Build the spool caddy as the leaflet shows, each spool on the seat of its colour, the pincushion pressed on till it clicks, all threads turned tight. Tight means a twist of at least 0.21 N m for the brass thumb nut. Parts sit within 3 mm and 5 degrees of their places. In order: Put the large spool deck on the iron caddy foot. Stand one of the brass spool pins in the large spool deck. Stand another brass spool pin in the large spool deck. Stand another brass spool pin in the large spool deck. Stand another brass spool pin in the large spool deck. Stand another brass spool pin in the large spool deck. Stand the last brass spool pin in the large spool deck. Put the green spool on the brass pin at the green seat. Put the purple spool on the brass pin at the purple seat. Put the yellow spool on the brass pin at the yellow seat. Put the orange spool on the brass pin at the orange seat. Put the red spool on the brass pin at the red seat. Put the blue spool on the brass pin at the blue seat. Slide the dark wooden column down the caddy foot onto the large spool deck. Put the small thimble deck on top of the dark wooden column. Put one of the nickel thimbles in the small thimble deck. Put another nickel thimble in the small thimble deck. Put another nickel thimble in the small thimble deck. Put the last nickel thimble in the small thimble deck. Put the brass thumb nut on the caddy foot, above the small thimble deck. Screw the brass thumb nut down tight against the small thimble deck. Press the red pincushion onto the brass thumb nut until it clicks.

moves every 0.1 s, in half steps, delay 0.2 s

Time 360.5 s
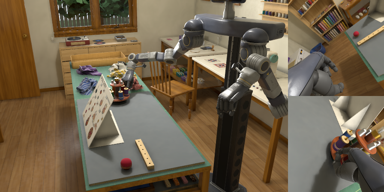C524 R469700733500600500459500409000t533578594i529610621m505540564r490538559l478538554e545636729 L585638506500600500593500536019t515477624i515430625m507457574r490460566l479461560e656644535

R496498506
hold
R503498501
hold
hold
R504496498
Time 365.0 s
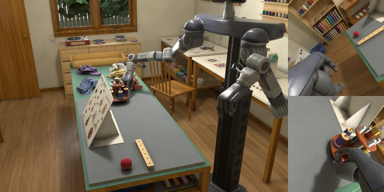C524 R469701735500600500460500408000t533578594i530612621m505540564r490538559l478538554e543635729 L586638506500600500593500536019t515477624i515430625m507457574r490460566l479461560e656644535

R501500502i497496502
hold
Ri498498501
R501502502
R500502504
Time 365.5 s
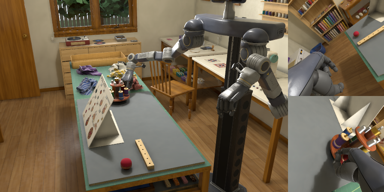C524 R469701735500600500460500408000t533578594i529610622m505540564r490538559l478538554e543635729 L586638506500600500593500536019t515477624i515430625m507457574r490460566l479461559e656644535

R498502505i499497501
hold
R499502503i499497500
Ri499498500
R503500501i498497500
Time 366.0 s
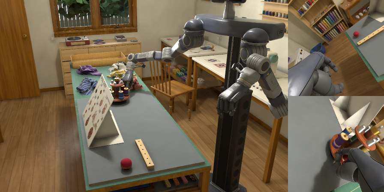C524 R468701735500600500460500408000t533578594i529610621m505540564r490538559l478538554e541634729 L586638506500600500593500536019t515477624i515430625m507457574r490460566l479461560e656644535

R504498498
R505494498i499497501
R506488499i500496501
R507480501i501500501
R510474502i501502500
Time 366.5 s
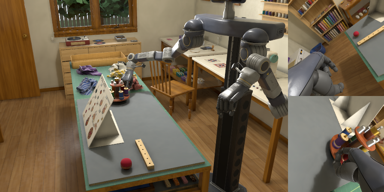C524 R469700735500600500460500408000t533578594i527607622m505540564r490538559l478538554e543635730 L585638506500600500593500536019t515477624i515430625m507457574r490460566l479461559e656644535

R508480503i501503499
hold
hold
Ri500501500
hold
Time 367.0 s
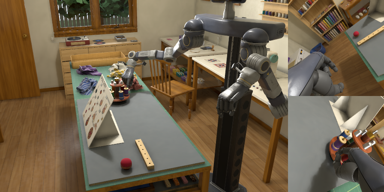C524 R470697736500600500460500408000t533578594i529609621m505540564r490538559l478538554e545634731 L586638506500600500593500536019t515477624i515430625m507457574r490460566l479461559e656644535

hold
R502468499
R502436499
R504414500
R504408500e510470522
R502418499e505468520
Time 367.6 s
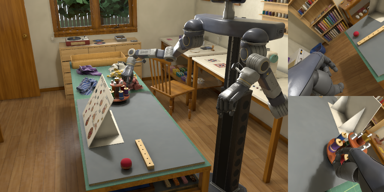C524 R470688735500600500460500408000t533578594i529610621m505540564r490538559l478538554e547632733 L585638506500600500593500536019t515477624i515430625m507457574r490460566l479461559e656644535

R502438499
R502468499
R503490501
hold
hold
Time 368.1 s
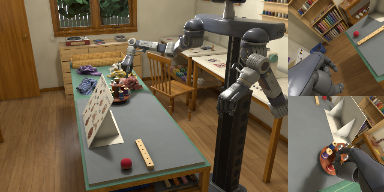C524 R470672735500600500460500408000t533578594i529610621m505540564r490538559l478538554e548627736 L585638506500600500593500536019t515477624i515430625m507457574r490460566l479461559e656644535

hold
R502498499t500493508m500499504
Rt497471525i498498502m500499522r500500501
Rt491443532i496496503m500526553r500500502l500500502
Rt487427523i495495503m501559556r500501505l501500502
Rt485435506i497497501m501559538l501501504
Rt490459497m501541511r500501504l501501504
